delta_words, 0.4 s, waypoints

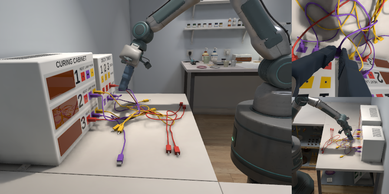R -106 196 784, -39 91 -17, -1 -18 -98, 12. Base. Camera 314, -1 30 96, 100 3 0

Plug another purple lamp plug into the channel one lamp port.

R left 48 down 35 away 12 tipaway 1 cw 2 close 12
